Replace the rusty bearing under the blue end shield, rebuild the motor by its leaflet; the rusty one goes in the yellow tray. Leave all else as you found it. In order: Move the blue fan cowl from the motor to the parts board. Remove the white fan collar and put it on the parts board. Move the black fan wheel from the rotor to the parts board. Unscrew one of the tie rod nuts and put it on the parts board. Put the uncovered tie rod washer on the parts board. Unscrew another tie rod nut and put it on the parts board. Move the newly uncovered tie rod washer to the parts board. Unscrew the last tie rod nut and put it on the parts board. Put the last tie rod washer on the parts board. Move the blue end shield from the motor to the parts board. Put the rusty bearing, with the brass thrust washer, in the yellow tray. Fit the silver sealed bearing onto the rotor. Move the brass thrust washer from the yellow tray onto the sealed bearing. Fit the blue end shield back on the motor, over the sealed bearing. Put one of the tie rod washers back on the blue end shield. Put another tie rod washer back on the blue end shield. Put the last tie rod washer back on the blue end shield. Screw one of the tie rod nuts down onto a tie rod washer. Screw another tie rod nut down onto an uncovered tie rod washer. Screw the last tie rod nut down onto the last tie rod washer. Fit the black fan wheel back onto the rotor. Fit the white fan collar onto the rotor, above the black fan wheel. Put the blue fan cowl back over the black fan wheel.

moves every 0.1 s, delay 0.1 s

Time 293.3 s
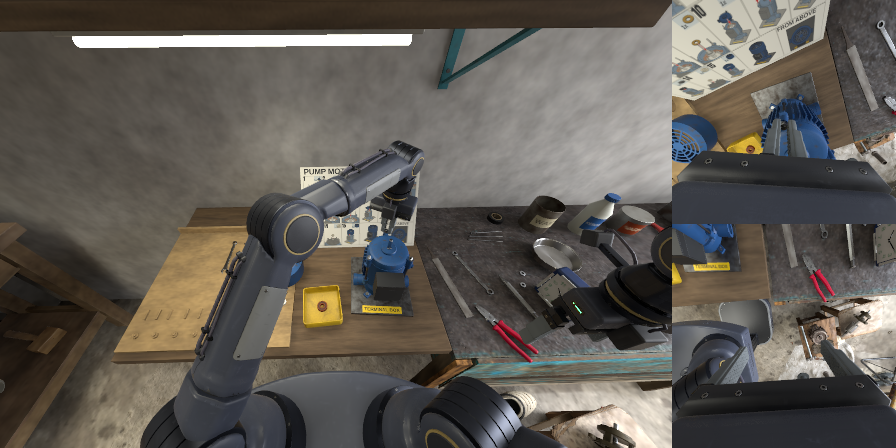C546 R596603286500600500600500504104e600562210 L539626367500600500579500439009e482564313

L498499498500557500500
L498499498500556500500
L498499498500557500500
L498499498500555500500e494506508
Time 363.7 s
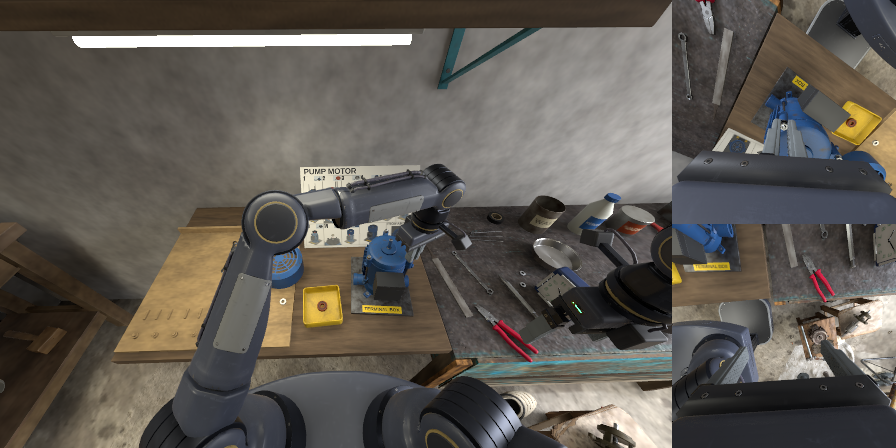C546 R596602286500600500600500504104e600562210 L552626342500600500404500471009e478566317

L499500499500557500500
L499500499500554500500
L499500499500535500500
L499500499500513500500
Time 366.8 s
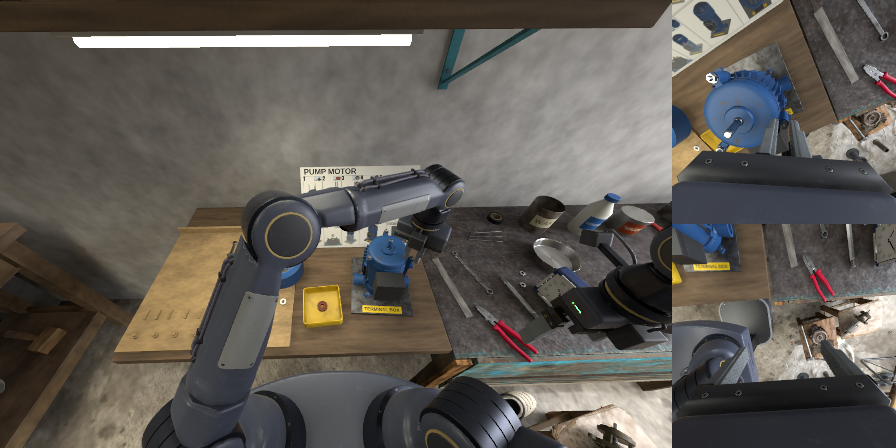C546 R596602286500600500600500504104e600562210 L552626342500600500594500467016e484557306

L499499499500444500500
L499499499500444500500
L499499499500444500500
L499499499500445500500
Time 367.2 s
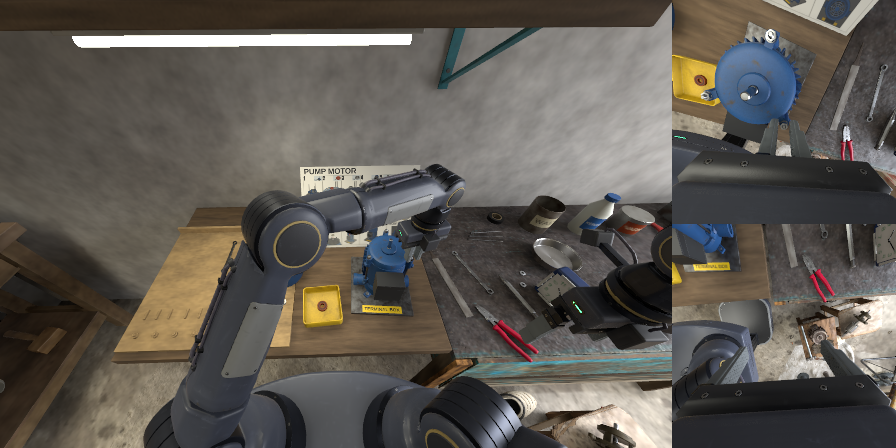C546 R596602286500600500600500504104e600562210 L552626342500600500589500545016e487554301

L498499499500444500500
L499499499500443500500e507497492
L499499499500443500500
L499500499500447500500
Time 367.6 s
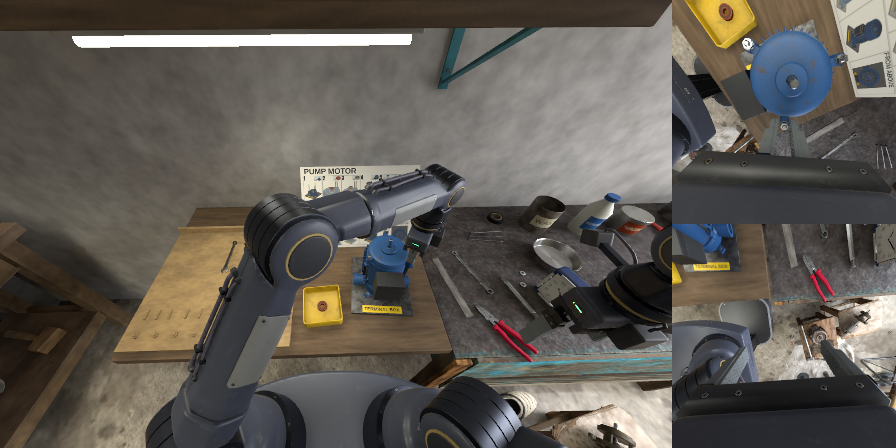C546 R596602286500600500600500504104e600562210 L552626342500600500530500595016e489553297

L499500499500466500500
L499499499500486500500
hold
L499499499500500500484
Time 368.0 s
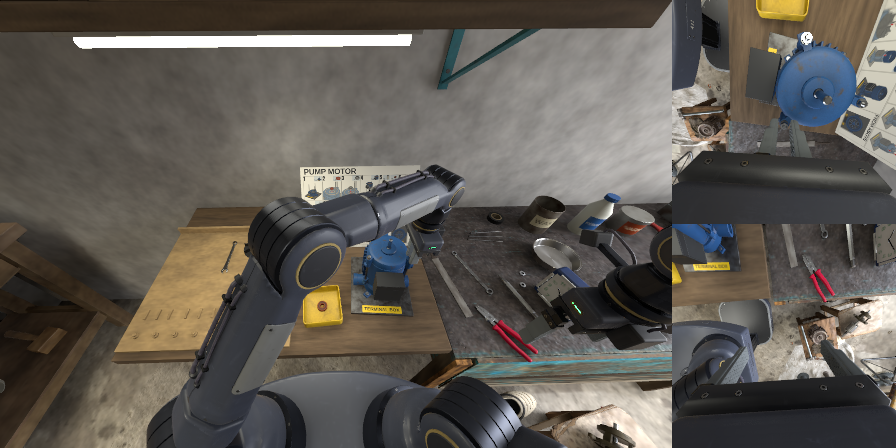C546 R596603286500600500600500504104e600562210 L552626342500600500490500599016e491553295

hold
hold
hold
hold
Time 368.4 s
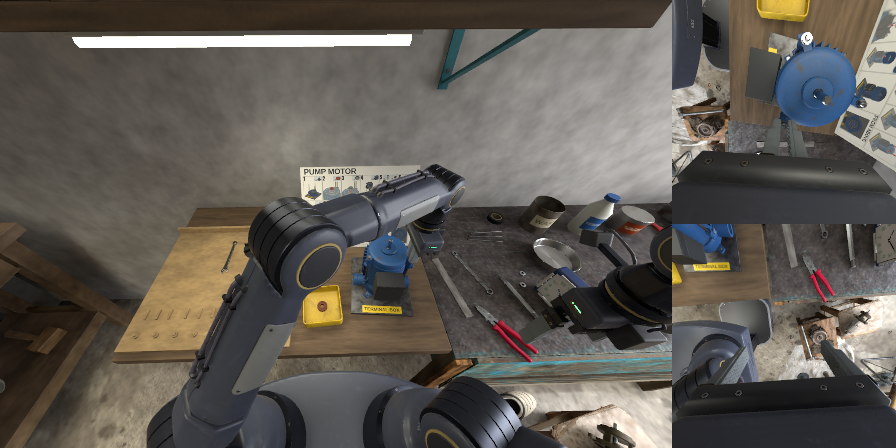C546 R596603286500600500600500504104e600562210 L552626342500600500490500599009e491553295

hold
L499500499500504500500
L499500499500523500500
L499500499500543500500
L499500499500554500500
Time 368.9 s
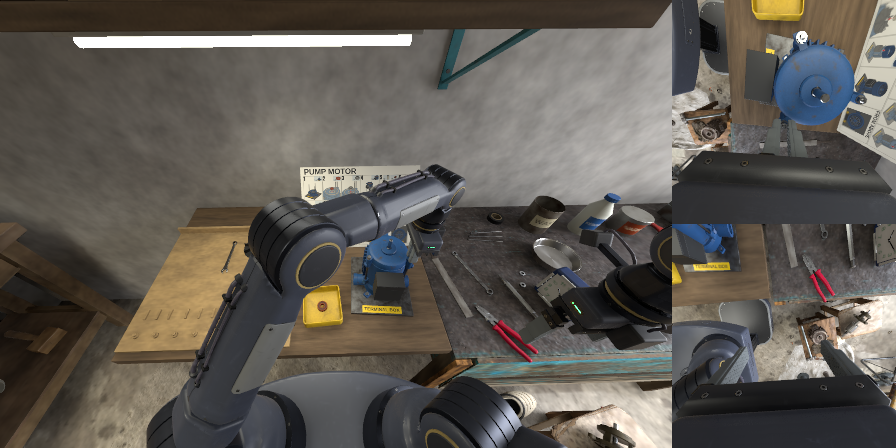C546 R596603286500600500600500504104e600562210 L552626342500600500510500599009e490553297

L499500499500556500500
L499500499500556499500
L499500499500556499500
L499500499500556500500e492506513
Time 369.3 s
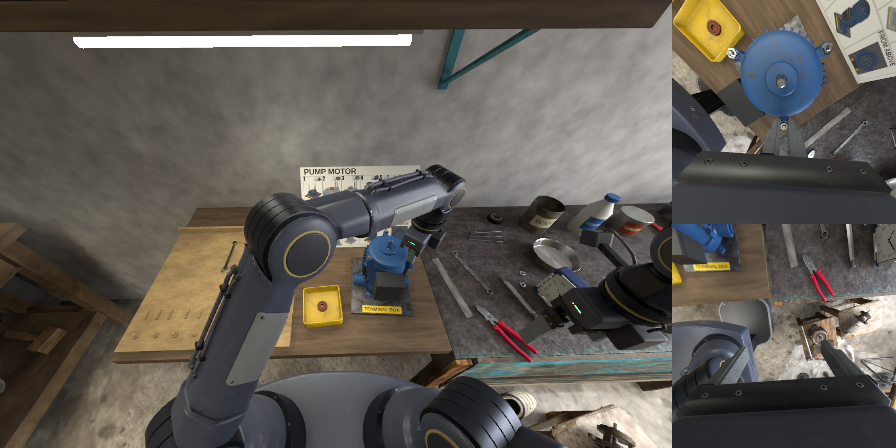C546 R596603286500600500600500504104e600562210 L552626342500600500579499562009e487554301

L499500499500556500500
L499500499500556500500
L499500499500556500500
L499500499500556500500
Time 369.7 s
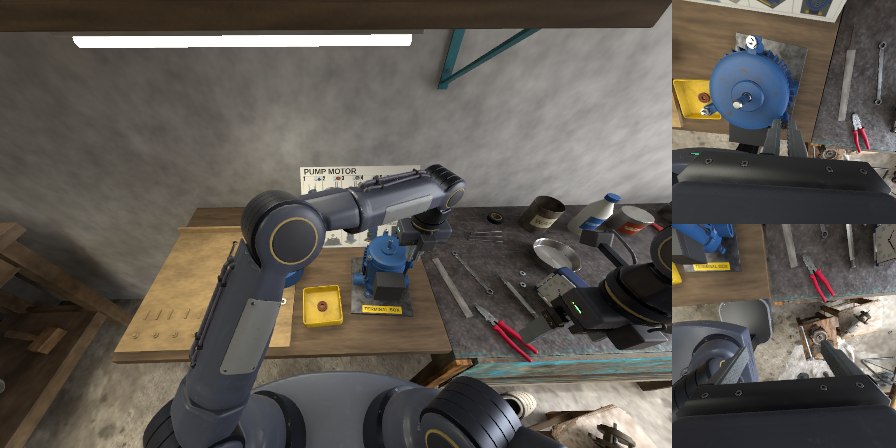C546 R596603286500600500600500504104e600562210 L552626342500600500599500485009e484557305

L499500499500555500500
L499499499500555500500
L499499499499557500500
L499499499500556500500
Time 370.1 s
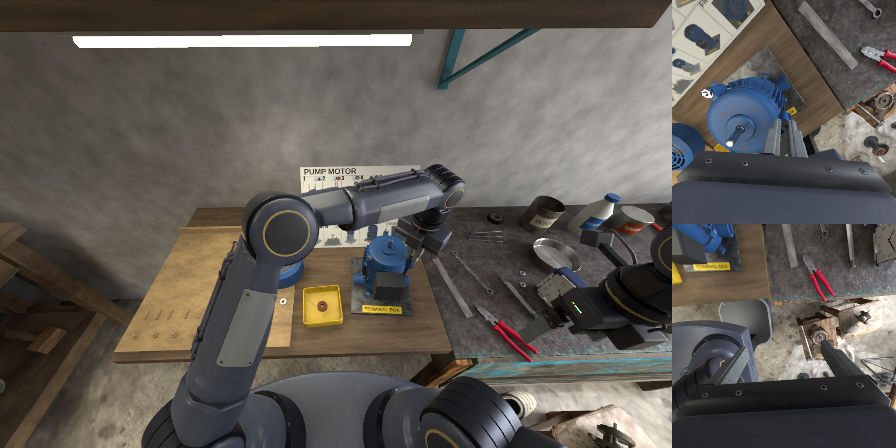C546 R596603286500600500600500504104e600562210 L552626342500600500559500419009e482559309

L499499499500556500500e495509511
L499500499500556500500
L499500499500557500500
L499499499500556499500
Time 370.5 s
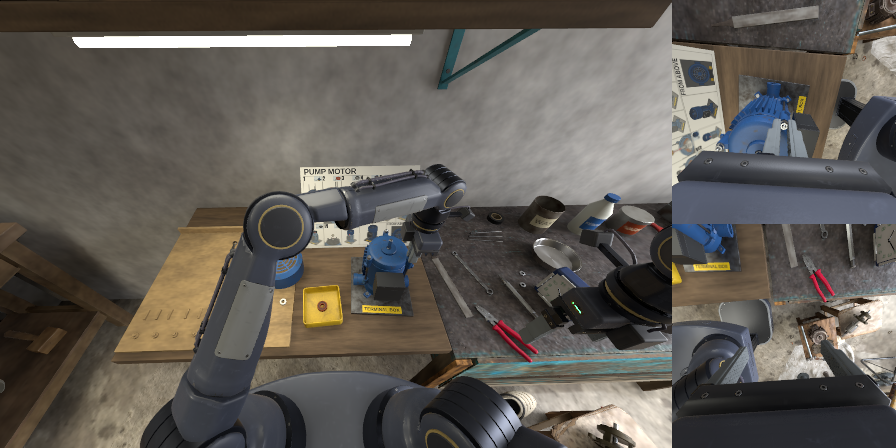C546 R596603286500600500600500504104e600562210 L552626342500600500492500400009e480562312

L499499499500557499500
L499499499500556500500
L499499499500555500500
L499499499500557500500e498511509
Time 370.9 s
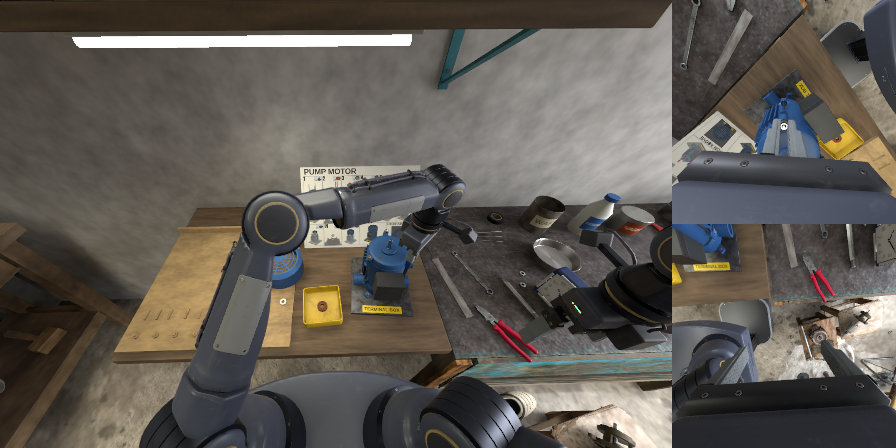C546 R596603286500600500600500504104e600562210 L552626342500600500416500445009e479565316

L499499499500555500500
L499499499500556500500
L499499499500553500500
L499499499500533500500
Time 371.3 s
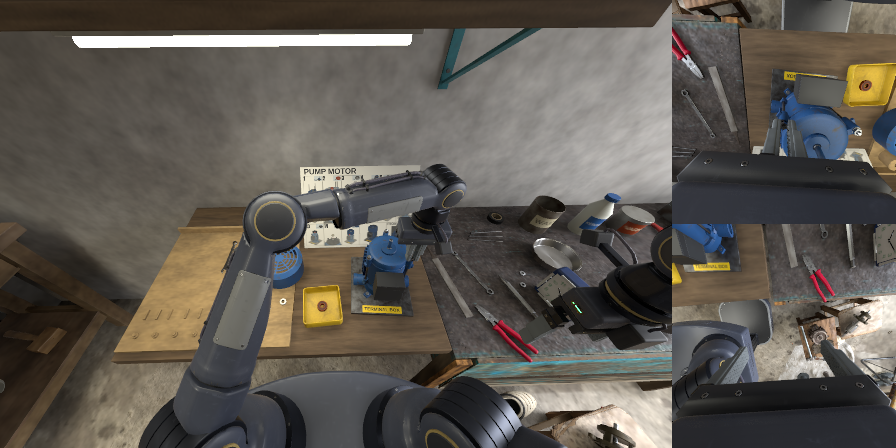C546 R596602286500600500600500504104e600562210 L552626342499600500402499521009e478569319

L499499499500514500500
hold
hold
L499499499500500500510
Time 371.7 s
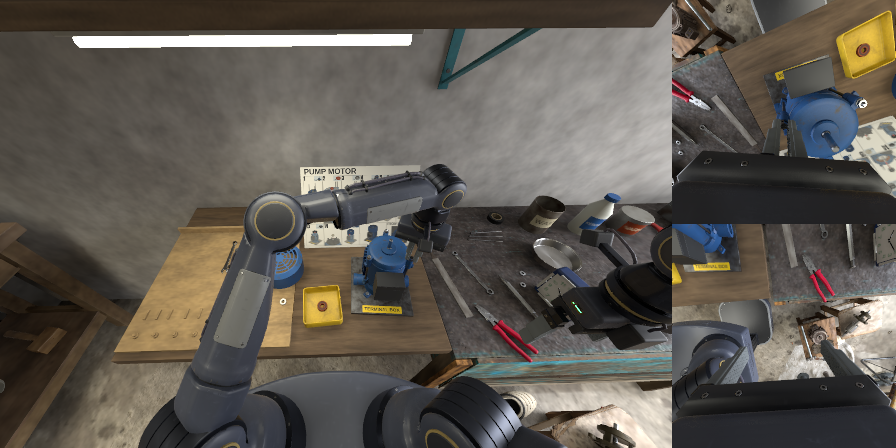C546 R596602286500600500600500504104e600562210 L552626342499600500409499541009e478569319

L499499499500500500507
hold
hold
L499500498500496500500
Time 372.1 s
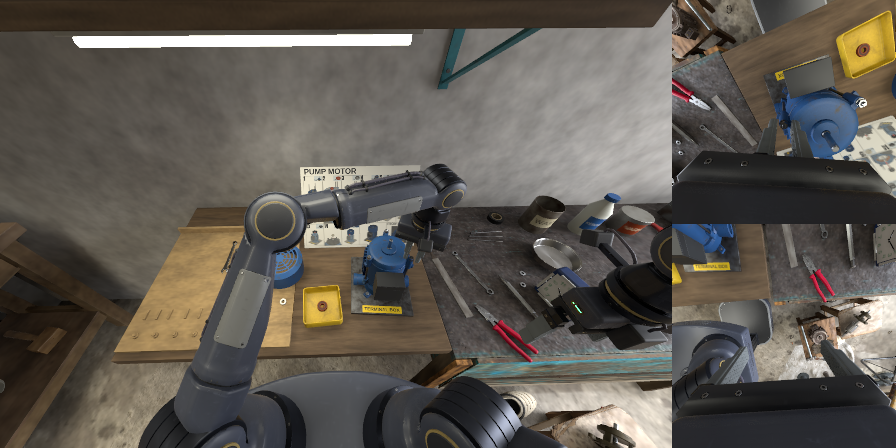C546 R596602286500600500600500504104e600562210 L552626342499600500409499541016e478569319

L498500498500477500500
L498499499500457500500
L499499499500446500500e501494495
L500499499501444500500
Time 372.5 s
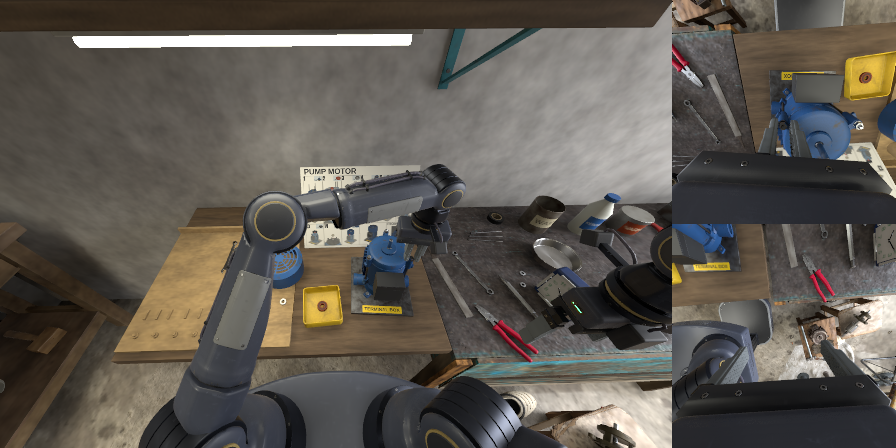C546 R596602286500600500600500504104e600562210 L552626342499600500400499492016e478567318

L499499499501444500500
L499499499500445500500
L499499499500443500500
L499499499500443500500e503494494
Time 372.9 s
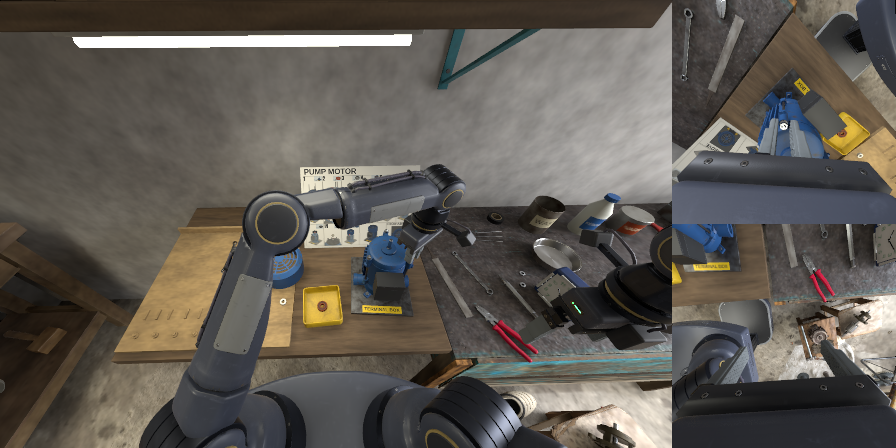C546 R596603286500600500600500504104e600562210 L552626342499600500436499423016e479564314

L499499499500443500500
L499499499500444500500
L499499499500445500500
L499499499500443500500
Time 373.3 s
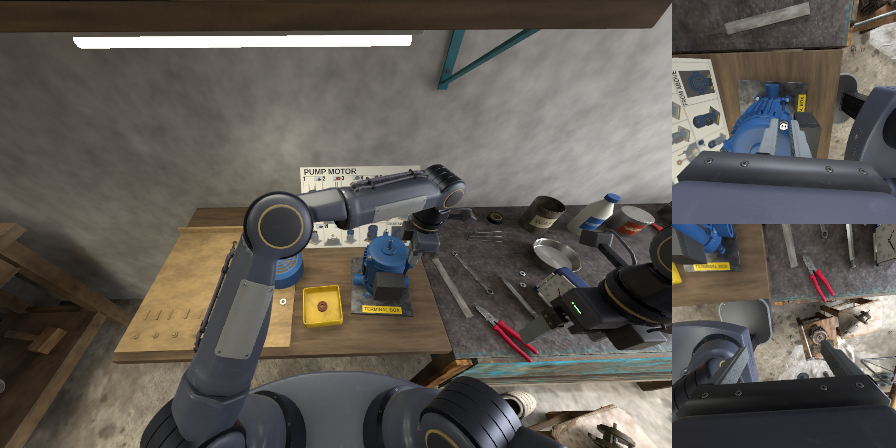C546 R596603286500600500600500504104e600562210 L552626342500600499512499401016e481561311

L499499498500444500500
L499499499500445500500
L499499499500444500500e504496492
L499500499500444500500
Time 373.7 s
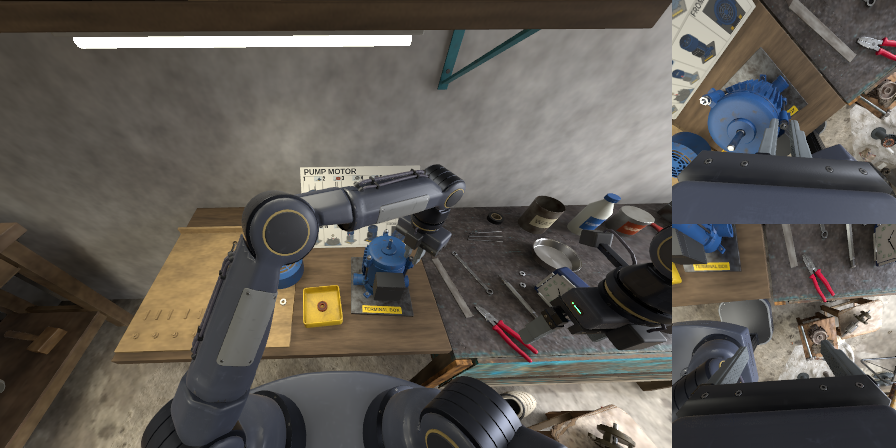C546 R596603286500600500600500504104e600562210 L552626342500600500580499440016e482558308

L499499499500443500500
L499499499500443500500
L499499499500444500500
L498499499500444500500
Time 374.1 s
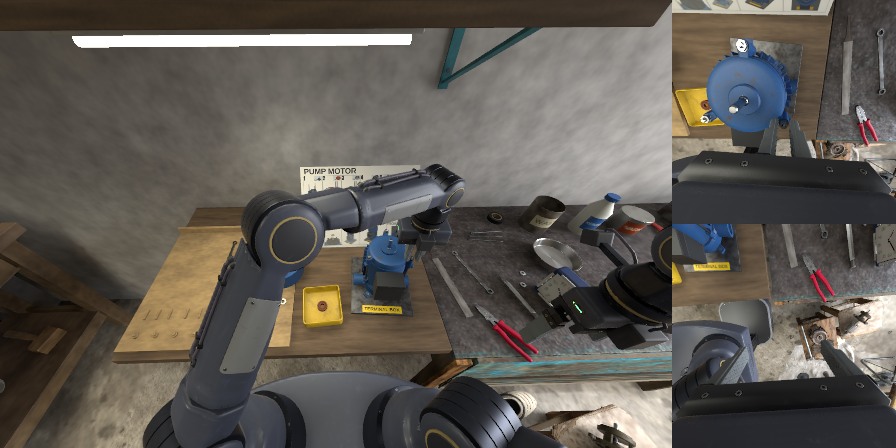C546 R596602286500600500600500504104e600562210 L552626342500600500599500516016e485556303

L498499499500444500500
L499499499500444500500e507497492
L499500499500444500500
L499500499500444500500
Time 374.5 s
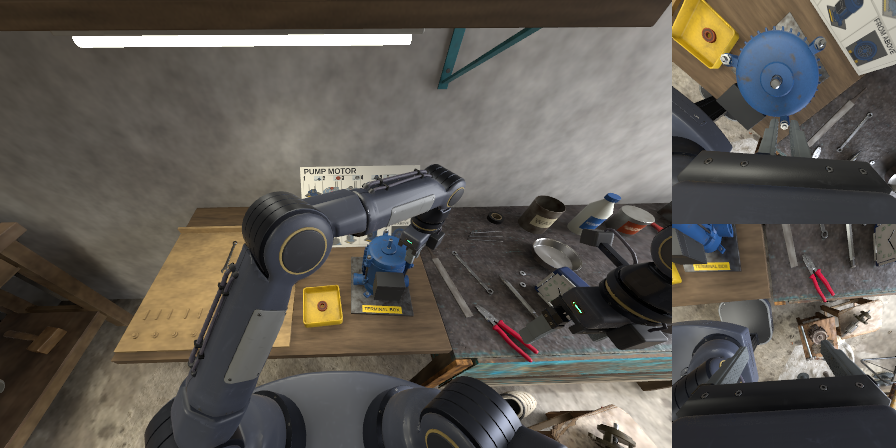C546 R596602286500600500600500504104e600562210 L552626342500600500557500582016e488554299

L499500499500443500500
L499499499500448500500
L499499499500467500500
L499499499500487500500
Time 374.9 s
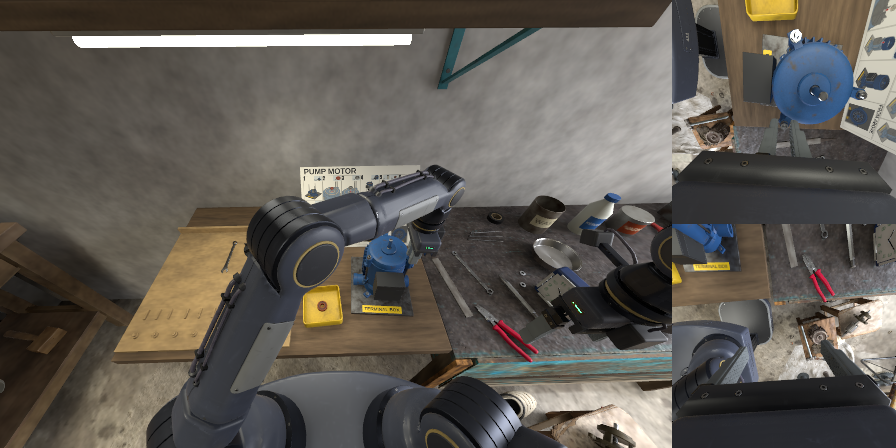C546 R596602286500600500600500504104e600562210 L552626342500600500492500600016e491553295

hold
L499499500500500500484
hold
hold
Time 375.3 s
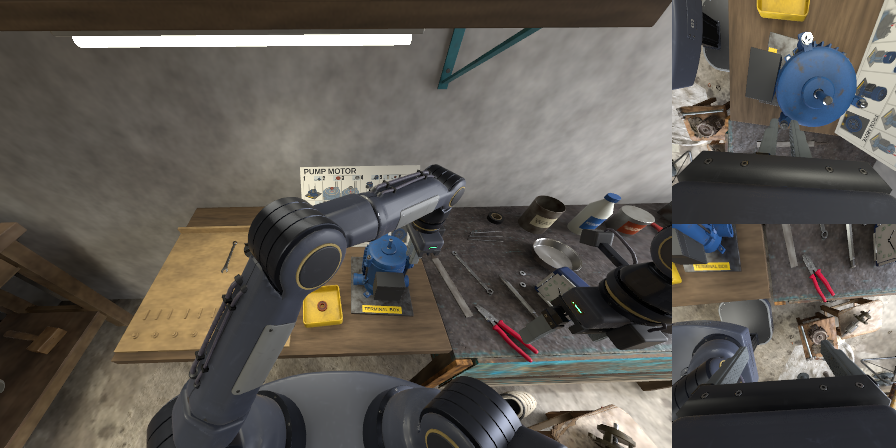C546 R596602286500600500600500504104e600562210 L552626342500600500489500599010e491553295

hold
L499500499501504500500
L499500499500523500500
L499500499500543500500
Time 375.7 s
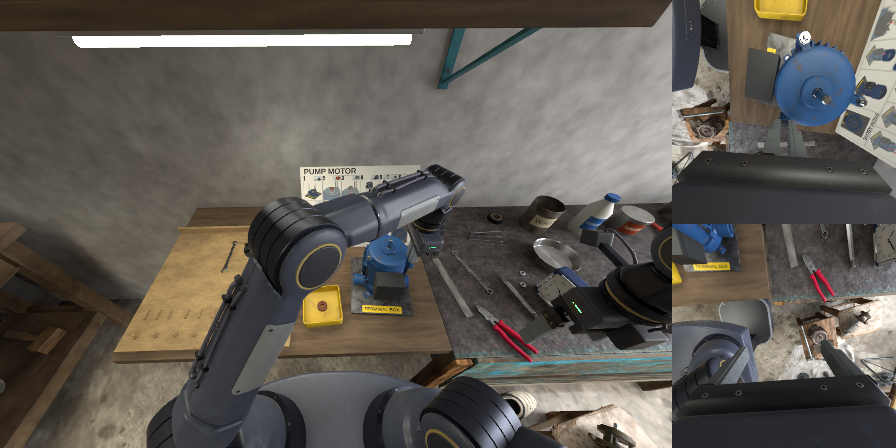C546 R596602286500600500600500504104e600562210 L552626343500600500502500600009e491553296

L499500499500554500500
L499500499500557500500
L499500499500557500500e491504513
L499500499500555500500
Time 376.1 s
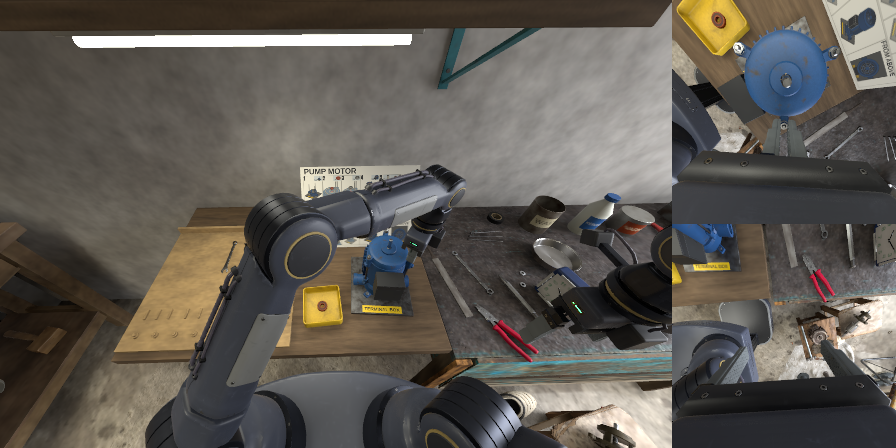C546 R596602286500600500600500504104e600562210 L552626342500600500572500570009e487554300

L499500499500557500500
L499500499499556500500
L499500499499555500500
L499500499500556499500
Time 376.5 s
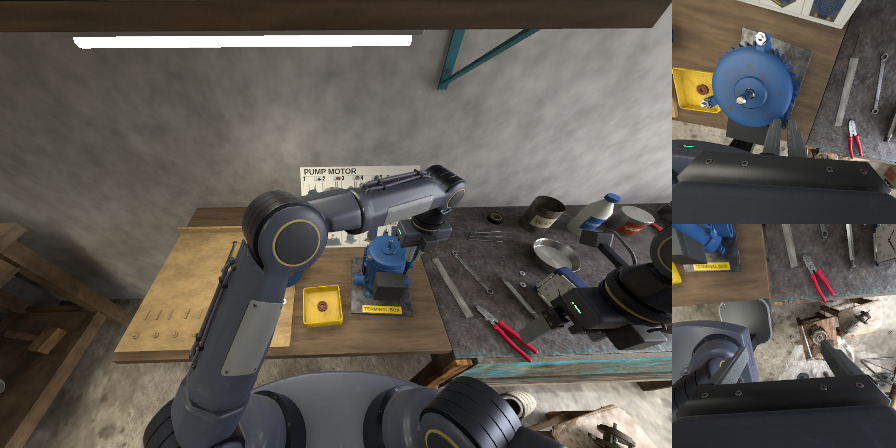C546 R596603286500600500600500504104e600562210 L552626342500600500600500496009e485556305

L499500499500556499500
L499500499500556500500
L499500499500557500500e495509512
L499500499500556500500
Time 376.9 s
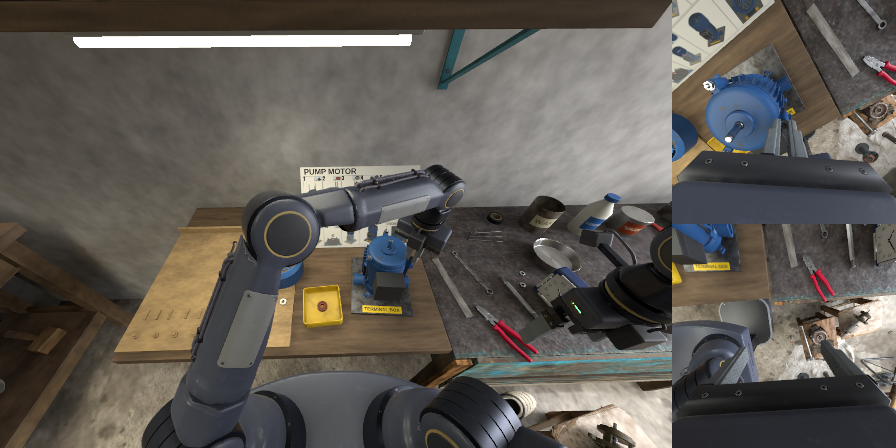C546 R596603286500600500600500504104e600562210 L552626342500600500566500425009e482559309

L499500499500555500500
L499500499500557500500
L499500499499557500500
L499500499499556500500
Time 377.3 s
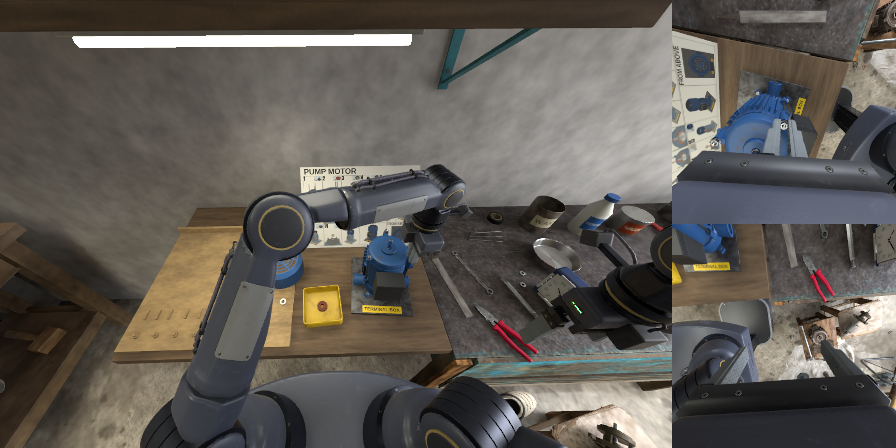C546 R596602286500600500600500504104e600562210 L552626342500600500491500400009e480562312

L499500499500555499500
L499500499500556499500e495509510
L499500498500556500500
L499500498500556500500
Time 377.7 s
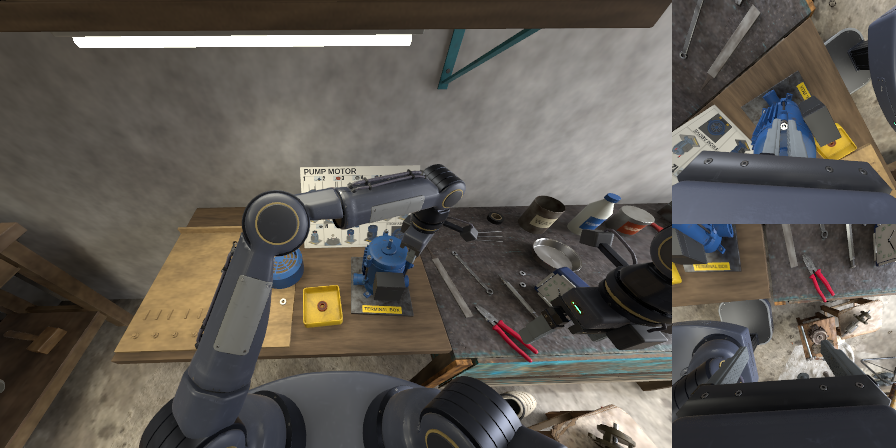C546 R596603286500600500600500504104e600562210 L552626342500600500423500436009e479565316

L499500498500557500500
L499500498500557500500
L499500498500557500500e498510508
L499500498500552500500
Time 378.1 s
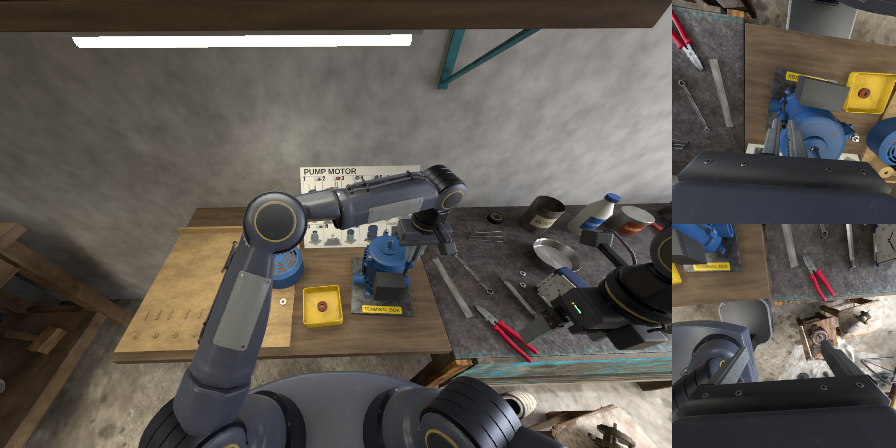C546 R596603286500600500600500504104e600562210 L552626342499600501401499512009e478568318

L499499499499534500500
hold
L499499499500502500500
hold
